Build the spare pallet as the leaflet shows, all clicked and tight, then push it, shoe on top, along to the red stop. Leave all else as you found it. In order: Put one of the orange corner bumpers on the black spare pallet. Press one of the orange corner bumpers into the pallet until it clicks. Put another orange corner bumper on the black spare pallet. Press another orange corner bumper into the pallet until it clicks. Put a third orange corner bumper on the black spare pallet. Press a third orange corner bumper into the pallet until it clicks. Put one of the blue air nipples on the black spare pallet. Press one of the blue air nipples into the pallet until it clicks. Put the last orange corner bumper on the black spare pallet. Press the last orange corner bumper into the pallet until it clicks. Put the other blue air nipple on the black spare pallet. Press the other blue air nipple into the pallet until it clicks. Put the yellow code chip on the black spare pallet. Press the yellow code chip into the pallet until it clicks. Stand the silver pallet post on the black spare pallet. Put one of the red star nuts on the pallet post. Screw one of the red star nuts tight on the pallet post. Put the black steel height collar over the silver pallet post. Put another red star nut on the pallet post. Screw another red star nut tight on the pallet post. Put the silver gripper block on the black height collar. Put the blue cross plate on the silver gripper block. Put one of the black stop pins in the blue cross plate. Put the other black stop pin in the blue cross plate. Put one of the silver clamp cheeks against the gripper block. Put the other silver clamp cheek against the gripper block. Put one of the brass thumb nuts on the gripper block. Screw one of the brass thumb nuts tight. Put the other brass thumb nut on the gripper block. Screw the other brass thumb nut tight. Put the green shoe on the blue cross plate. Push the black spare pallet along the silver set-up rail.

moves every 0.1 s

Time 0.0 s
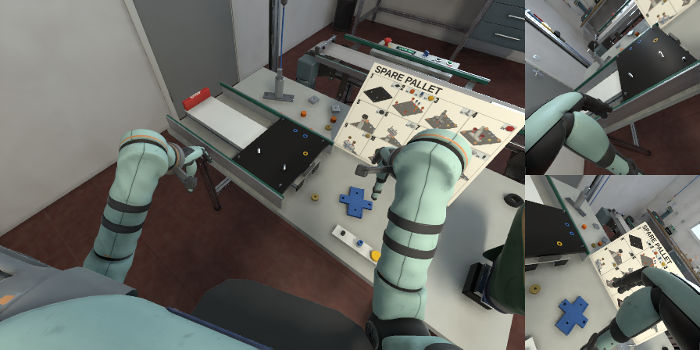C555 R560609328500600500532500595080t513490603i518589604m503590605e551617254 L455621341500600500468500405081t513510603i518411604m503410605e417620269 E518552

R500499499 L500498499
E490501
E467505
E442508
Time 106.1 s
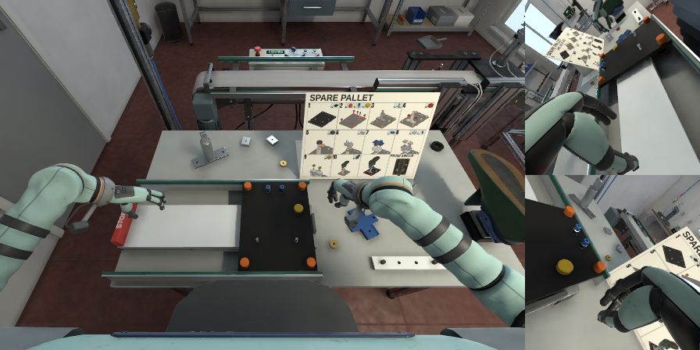C556 R552646330499600500468500595004t513531604i520548605m505547606e607605251 L422641324500600499412500452055t512494605i518427605m504426606e380599246 E500554

R556497495500532500500 L518492551501470500500t500499500m500502500e520515532
R557498495500532499500 L517493551502469501500t500498500i500502500e523514532
R558501495500530499500 L518493550502469501500t500498500i500503500m500503500e527513534
R557504494500526499500 L518494549501470500500t500501500i500501500m500501500e532511536
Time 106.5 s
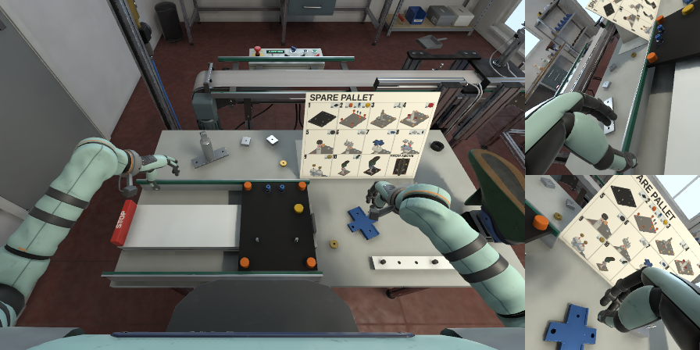C556 R577646328499600500514500599004t513531604i520548605m505547606e609605238 L430638347500600499443499418051t512492605i518429605m504428606e390605262 E500554

R547508495500519499500 L518494550501470500500i500499500e536509538
R533510496500512499500 L519494551502470501500
R517506498500506499500 L519496552501471501500
L519496554501473501500
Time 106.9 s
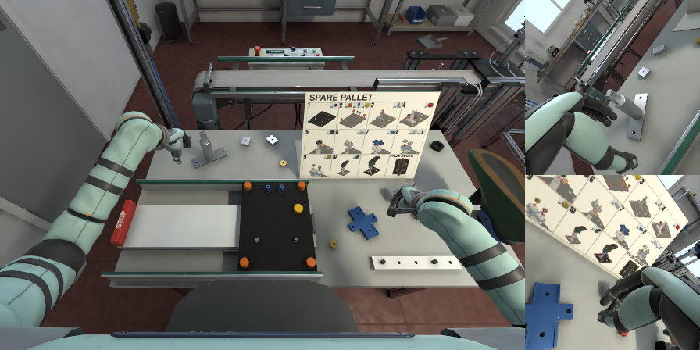C556 R592650326499600500534500594004t513531604i520548605m505547606e609604234 L438636370501600499485499401052t512493605i518429605m504429606e407606281 E500554

R500498499 L519497553501476501500
L518499549502480501500
L515502539502485501500
L510505527501490501500
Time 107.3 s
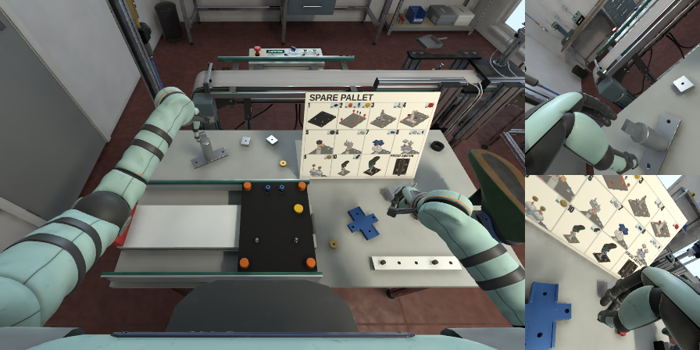C556 R592650326500600500534500594004t513531604i520548605m505547606e609604233 L446637391501600499515499401052t512493605i518428605m504429606e425597298 E500554

L504503513
L501500503
hold
hold
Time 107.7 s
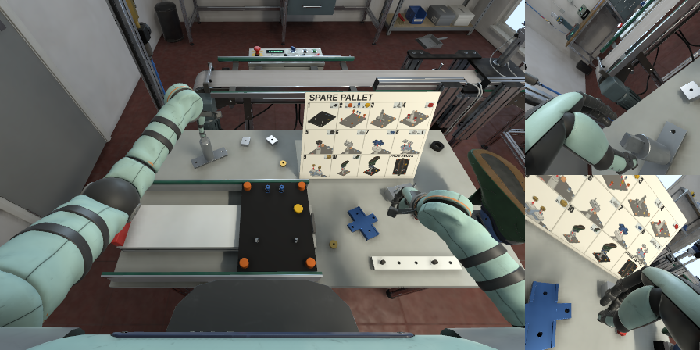C556 R592650326500600500534500594004t513531604i520548605m505547606e609604233 L447638395500600499519499402052t512493605i518428605m504429606e428594302 E500554

hold
hold
R499499499500501500500 L499499498
R498499499 L498499498
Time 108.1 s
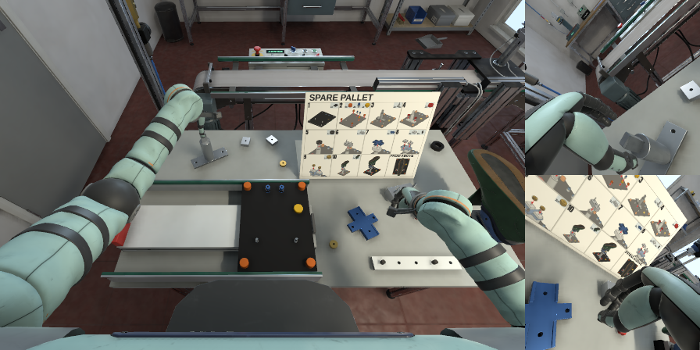C556 R592650326500600500535500594004t513531604i520548605m505547606e609604233 L447638395500600500519500402052t512493605i518428605m504429606e428594301 E500554

hold
hold
hold
L498507500
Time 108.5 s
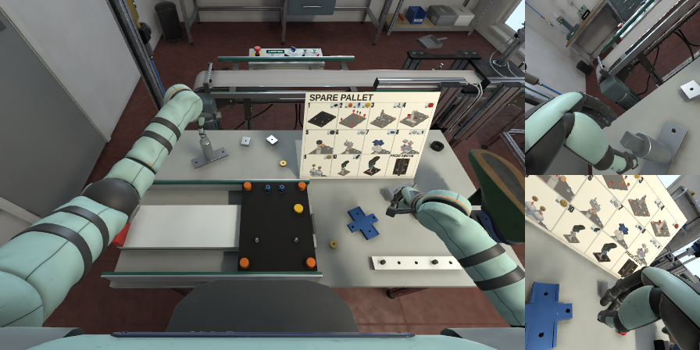C556 R592650326500600500535500594004t513531604i520548605m505547606e609605233 L447639395500600500519500402052t512493605i518428605m504429606e428594301 E500554

L497516501
L497520501501500500500
L498521499
L499522498
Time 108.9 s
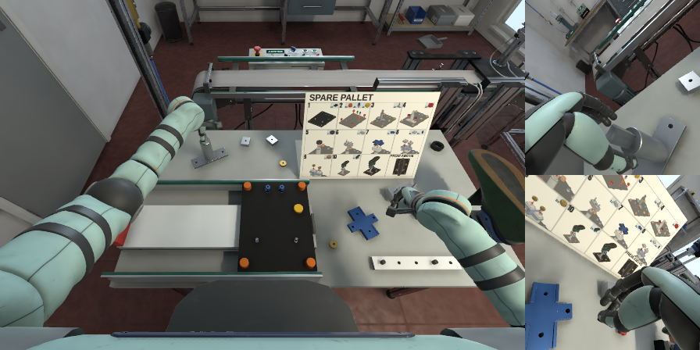C556 R592650326500600500535500594004t513531604i520548605m505547606e609605233 L446648396500600500519500402052t512493605i518428605m504429606e430594302 E500554

L500522499
L500518499
L500512499
L499506499
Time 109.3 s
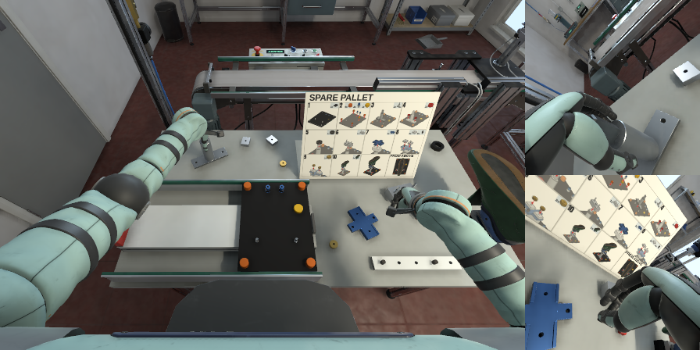C556 R592650326500600500535500594004t513531604i520548605m505547606e609605233 L446656396500600500519500402052t512493605i518428605m504429606e433592303 E500554

hold
R499498499
Lt500498500i500503500m500503500
Lt500496500i500505500m500505500
Li500505500m500505500
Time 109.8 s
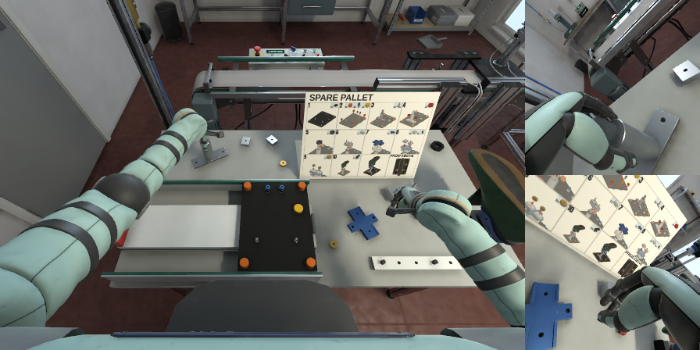C556 R592650326500600500535500594004t513531604i520548605m505547606e609605233 L446656396500600500519500402047t512491605i518432605m504432606e433592303 E500554

Lt500496500i500505500m500505500
Lt500496500i500505500m500506500
Lt500496500i500505500m500506500
Lt500496500i500505500m500506500
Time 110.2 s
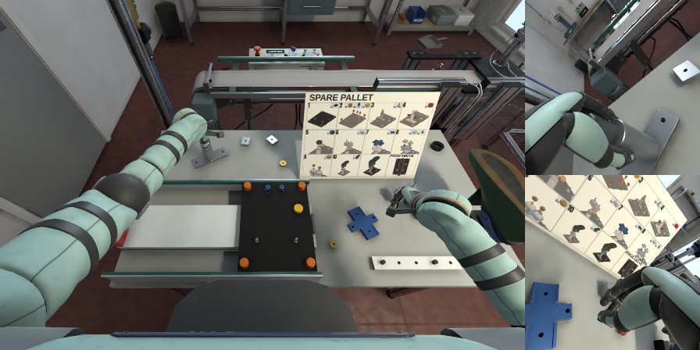C556 R592650326500600500535500594004t513531604i520548605m505547606e609605233 L446656396500600500519500402037t513487605i518437605m504438606e433592303 E500554

Lt500496500i500505500m500506500
Lt500495500i500501500m500500499
Lt500495499i500503499m500502499
Lt501487497i500508498m500505498
Lt502480495i499514497m500509498
Lt501486497i499510498m500507498
hold
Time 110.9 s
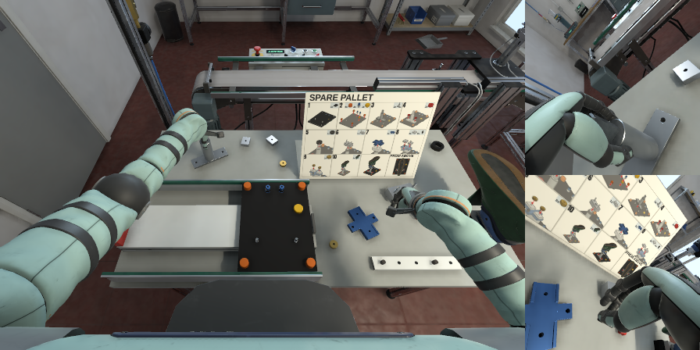C556 R592650326500600500535500594004t513531604i520548605m505547606e609605233 L446656396500600500519500402032t513484604i517440605m503440605e433592303 E500554

hold
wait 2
L500497497
hold
L499497498
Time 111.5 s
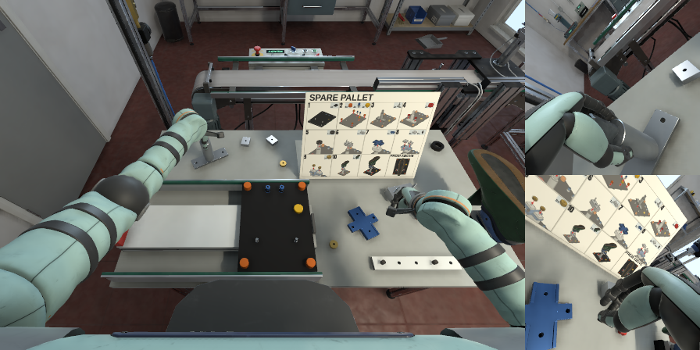C556 R592650326500600500535500594004t513531604i520548605m505547606e609605233 L446656395500600500519500402032t513484604i517440605m503440605e433593302 E500554

hold
hold
L500485498t501483496i500512497m500507498
L502472495500501500500t501480495i500513497
L510466485500502500500i500514496m501508497
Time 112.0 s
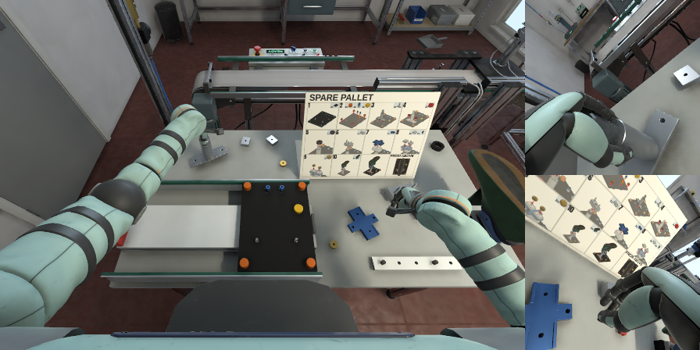C556 R592650326500600500535500594004t513531604i520548605m505547606e609605233 L447651394500600500519500402031t513484604i518440605m503440605e430595300 E500554

L517461474500503500500
L521462467500504500500e492520480
L524468463500505500500e497517481
L526473462499506500500e504517481
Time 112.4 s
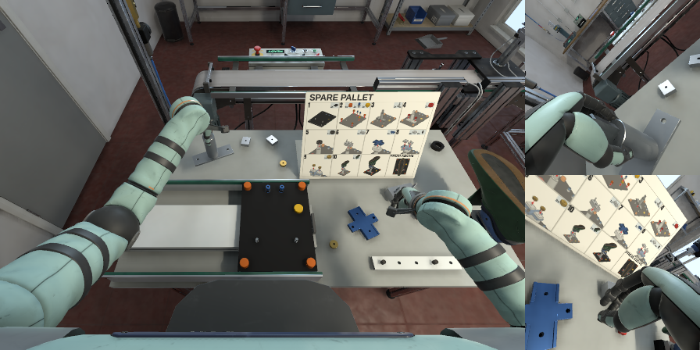C556 R592650326500600500535500594004t513531604i520548605m505547606e609605233 L456636381500600501513501401031t512484604i518441605m504440605e427605291 E500554

L527474462499507500500e506515483
L527476461499507500500e500510487
L528477460499507500500e500508489
L528480459499507500500e499506492
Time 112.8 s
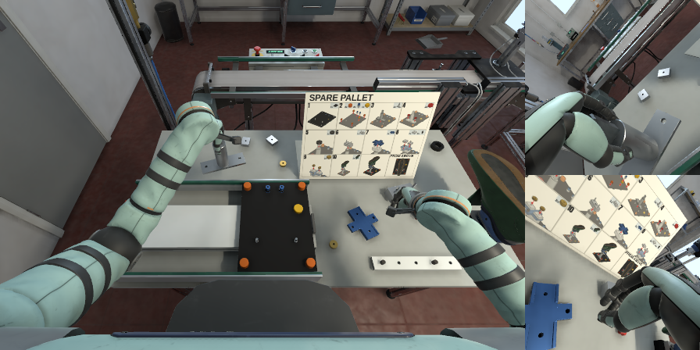C556 R592650326500600500535500594004t513531604i520548605m505547606e609605233 L466627366500600501504501400031t512484605i518441605m504440605e428610284 E500554

L529482458499508500500t502479494i499512497m500507498e502506493
L529483458499508500500e503504494
L529483458499508499500e502501498
L529486458498508500500e503501499
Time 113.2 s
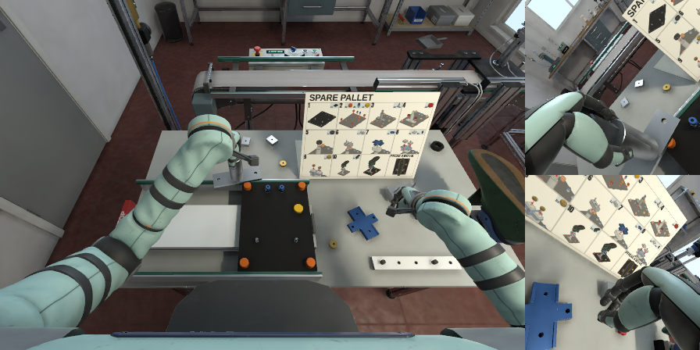C556 R592650326500600500535500594004t513531604i520548605m505547606e609605234 L481619346500600502490502400031t512483604i518440605m504440605e427612282 E500554

L530489457498507500500e505500501
L530490457499507500500e506500502
L530493456499507500500e506498505
L530498456499507500500e504495509
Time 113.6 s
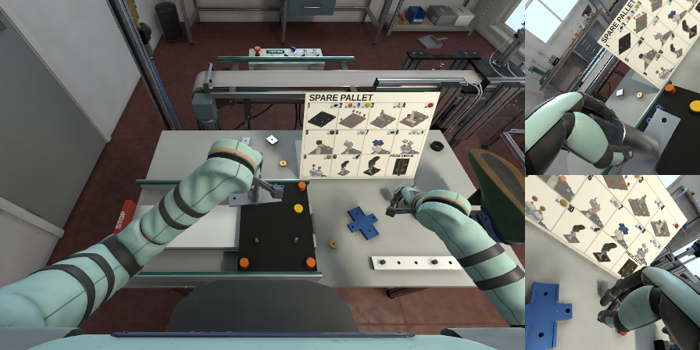C556 R592650326500600500535500594004t513531604i520548605m505547606e609605234 L494616327499600501480501402031t512483604i518440605m504440605e430612282 E500554

L529504457499506499500e504493511
L527514460499506499500e504496508
L523524466499505500500e504501500
L514528477499504500500e500504494
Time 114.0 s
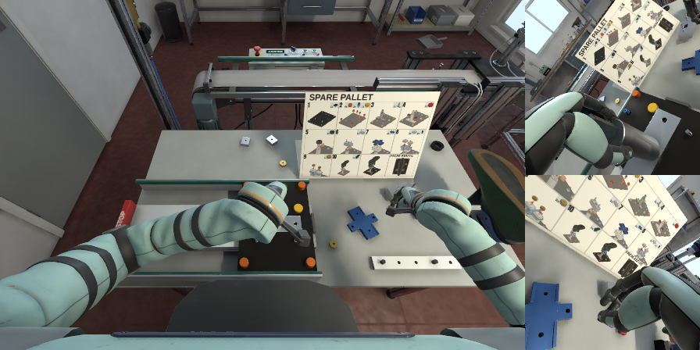C556 R592650326500600500535500594004t513531604i520548605m505547606e609605234 L506623310499600501472501404031t512483604i518440605m504440605e431610285 E500554

L507526487e495503494
L502516494e496502497
Le498500499
hold
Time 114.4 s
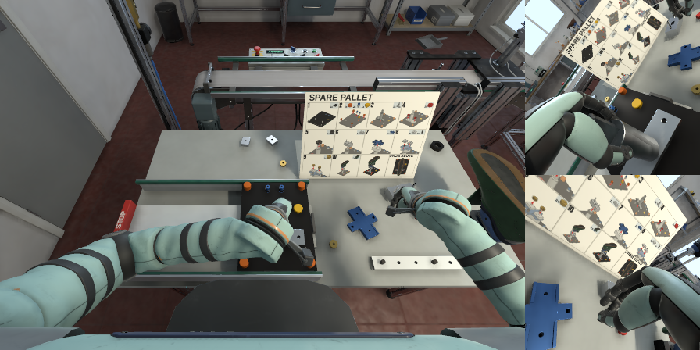C556 R592650326500600500535500594004t513531604i520548605m505547606e609605234 L508631307500600500470500405031t512483604i518440605m504440605e430611283 E500554

hold
hold
hold
L498503500500499500500
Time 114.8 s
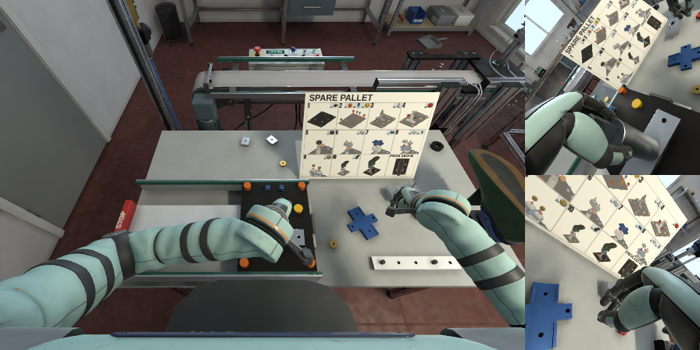C556 R592650326500600500535500594004t513531604i520548605m505547606e609605234 L508631307500600500470500405031t512483604i518440605m504440605e430611283 E500554

L497508501
L497509500500499500500
L498507500
hold
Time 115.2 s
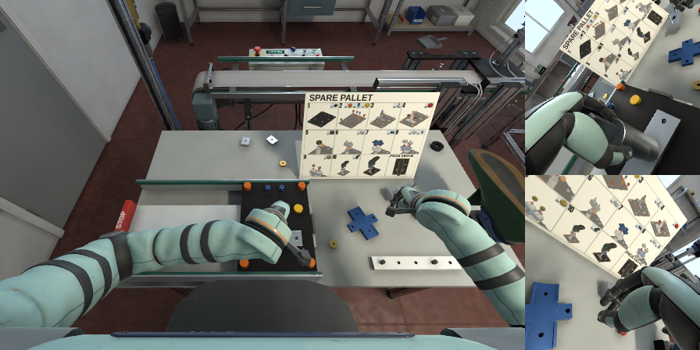C556 R592650326500600500535500594004t513531604i520548605m505547606e609605234 L507636308500600500471500404031t512483604i518440605m504440605e428611283 E500554

hold
hold
L499502498
L499507498t503480495i499514496m500508497
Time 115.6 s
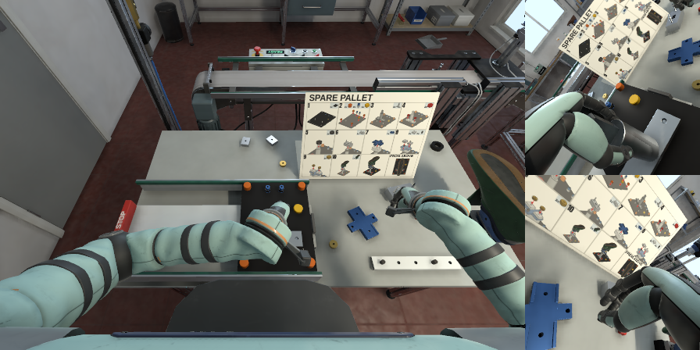C556 R592650326500600500535500594004t513531604i520548605m505547606e609605234 L507637308500600500471500404031t512483604i518440605m504440605e428611283 E500554

L499507499
L499505499t502485497i499510498m500506498
L499502499t500495499i500503499m500502499
Lt499500500i500499500m500499500
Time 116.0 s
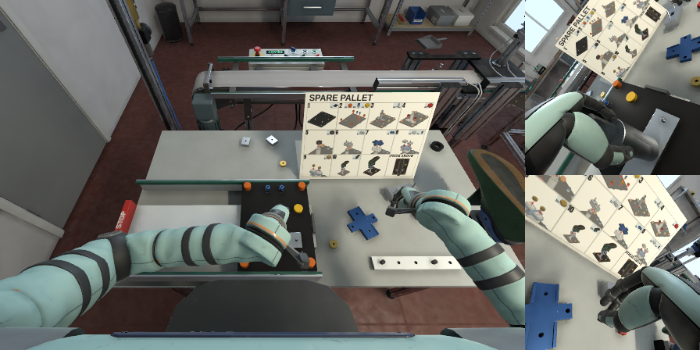C556 R592650326500600500535500594004t513531604i520548605m505547606e609605234 L507640308500600500471500404032t513484604i518440605m503440605e427611283 E500554

Lt499501500i500498500m500498500
Lt500501500i500498500m500498500
Lt500502500i500497500m500497500
Lt500505500i500495500m500493500
Lt500509500i500491500m500490500
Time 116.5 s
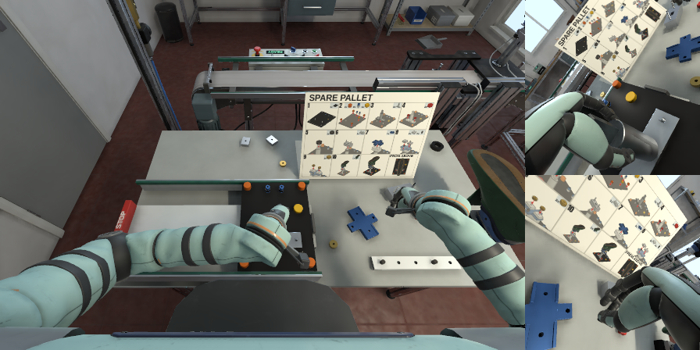C556 R592650326500600500535500594004t513531604i520548605m505547606e609605234 L507640308500600500471500404039t512488604i518436605m503436605e427611283 E500554

Lt500506500
Lm500496500
Li499498500
hold
hold
Lt500499500
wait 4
L499499500
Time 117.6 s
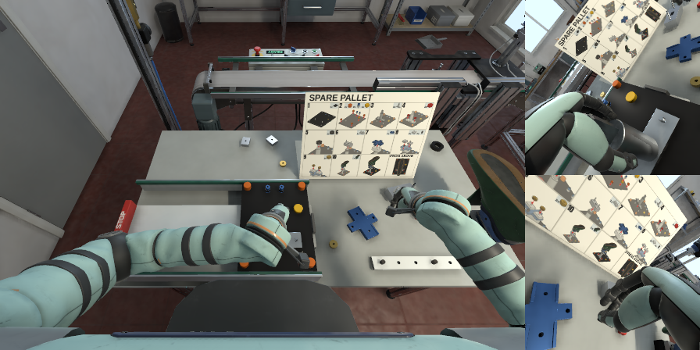C556 R592650326500600500535500594004t513531604i520548605m505547606e609605234 L507640308500600500471500404052t512493604i517428605m503428605e427611283 E500554

hold
hold
hold
R511501502500505500500t500494500i500505500m500506500 L498488499
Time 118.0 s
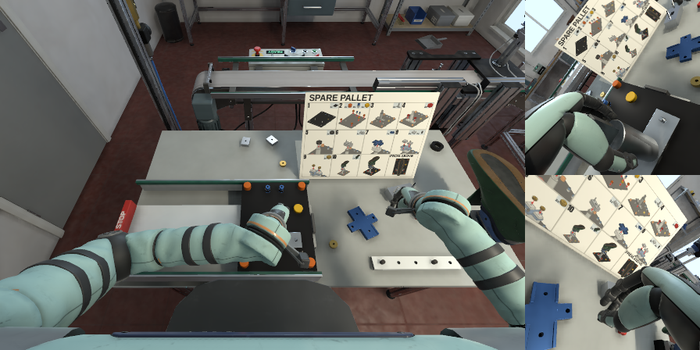C556 R593650326500600500536500593004t513531604i520548605m505548606e609605234 L507640308500600500471500404052t512493604i517428605m503428605e427611283 E500554

R524504504500511500500t500489500i500511500m500511500 L498478499e505501501
R532507506500518500500t500484500i500516500m500516500 L499473499e508501501
R536509507500524500500t500486500i500514500m500514500 L500471500e511502499
R536510507500527499500 L498471500500499500500e513503496
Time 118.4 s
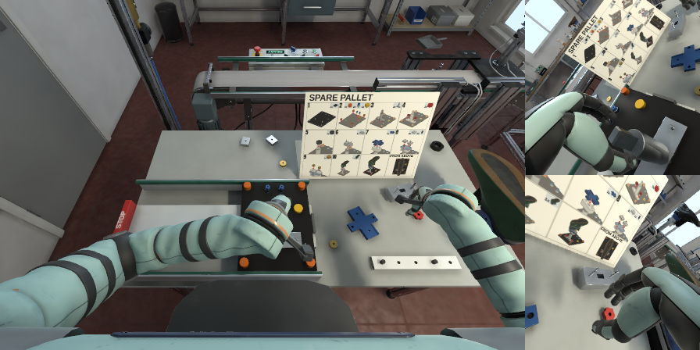C556 R608655329499600500562501578035t513516604i520564606m505564606e606607237 L507628308500600500471500404052t512493604i517428605m503428605e430612283 E500554

R535512507500528499500 L493473502500497500500e512505493
R534515507500528499500 L478480509500491500500e501507490
R532519506500526499500 L462489516500485500500
R523520505501520499500 L450499521501479500500
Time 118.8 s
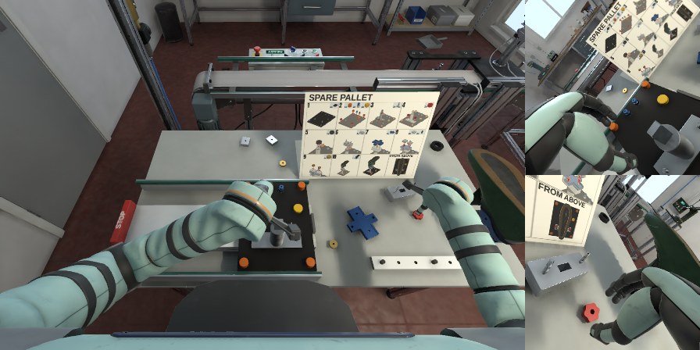C556 R622663332498600500588502548040t513513604i520566605m505566606e599612245 L495621314501600499488500401052t512493604i517428605m503428605e430615278 E500554

R514518503501513498500 L445508524501473501500e480508481
R506511500500506498500 L444514524500472501500e478504484
R502502499500502499500 L447517523500474501500e476501488
R499498499 L459519517501481501500
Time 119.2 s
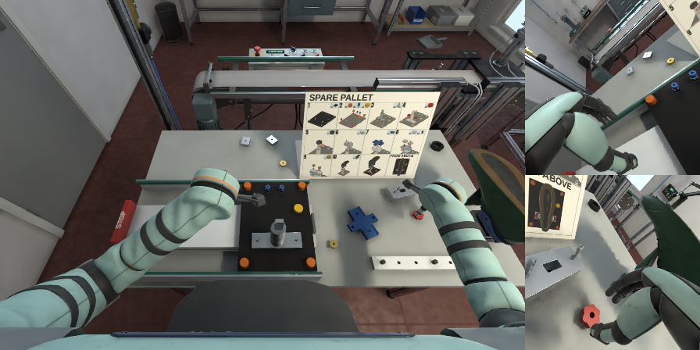C556 R626667333500600500592500540040t513513604i520566605m505566606e598613249 L473628324501600499527499404052t512493604i517428605m503428605e420616271 E500554

L472518511501489501500
L485510506501495501500
hold
L499499499500499500500
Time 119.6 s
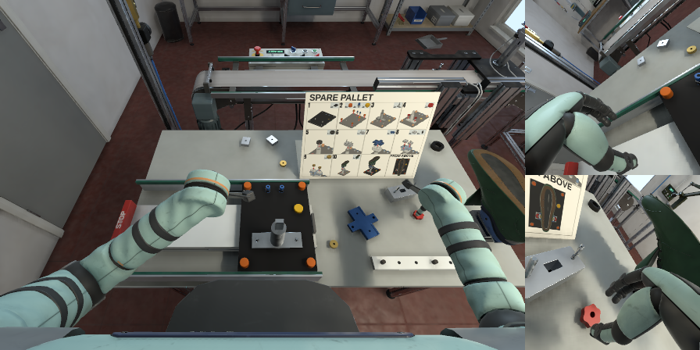C556 R625667333500600500592500540040t513513604i520566605m505566606e597613249 L467632327500600500534500406052t512493604i517428605m503428605e414615270 E500554

L500499499
hold
R500500500
R499508501500501500500
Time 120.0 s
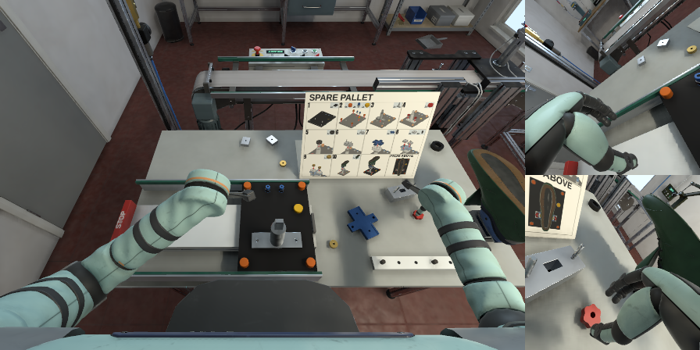C556 R626668333500600500592500540040t513513604i520566605m505566606e597613250 L467632327500600500534500406052t512493604i517428605m503428605e415615270 E500554

R499515501500502500500
R499516500500502500500
R499514499
R499507499
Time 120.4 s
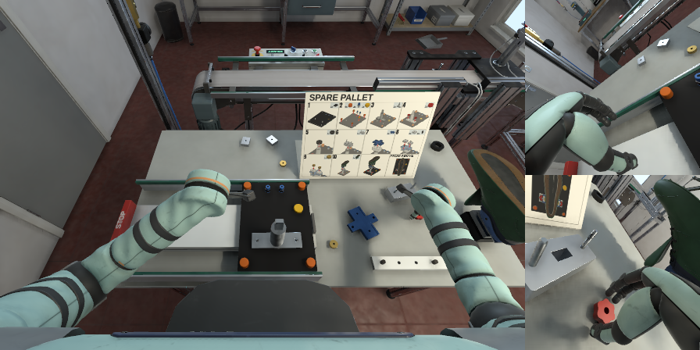C556 R625676333500600500593501538040t513513604i520566605m505566606e595613252 L467632327500600500534500406052t512493604i517428605m503428605e415615270 E500554

hold
hold
R500498499t500504500i500497500m500497500
Rt500506500i500495500m500495500
Ri500495500m500495500
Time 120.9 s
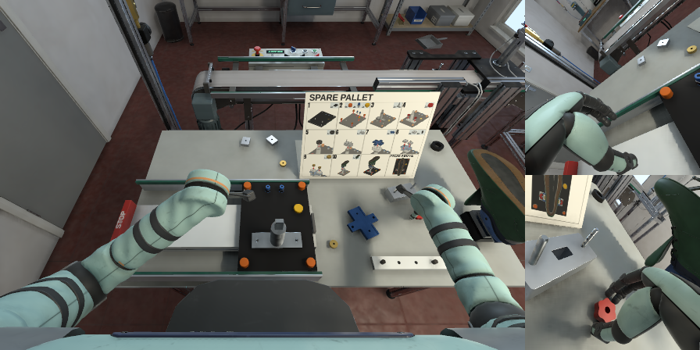C556 R625676333500600500593500538035t513516604i520564605m505564606e595613252 L467632327500600500534500406052t512493604i517428605m503428605e415615270 E500554

Rt500504500i500494500m500494500
Rt500504500i500494500m500494500
Ri500494500m500494500
Rt500499500m500499500
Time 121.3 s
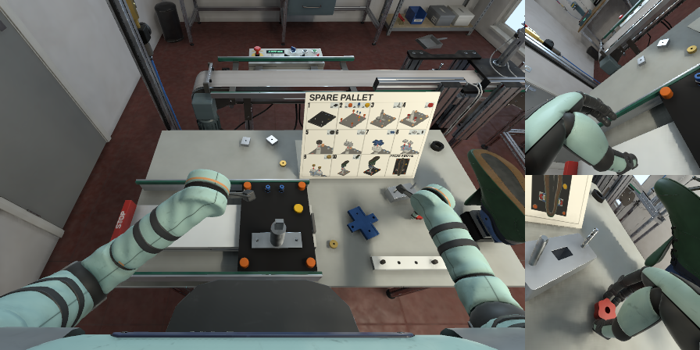C556 R626676333500600500593500538026t513519605i521558606m505558606e595613252 L467632327500600500534500406052t512493604i517428605m503428605e415615270 E500554

Rt500505499i499498499m500498499
Rt501511498i499497499m500496498
Rt501514497i499496499m500495498
Rt501510498i499496499m500496498
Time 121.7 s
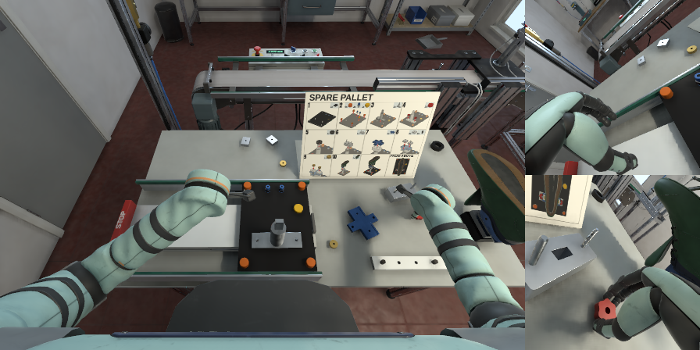C556 R626676333500600500593500538025t513520604i520557605m505558605e595613252 L467632327500600500534500406052t512493604i517428605m503428605e415615270 E500554

Rt501510498i499495499m500494498
hold
hold
R498486499500499499500
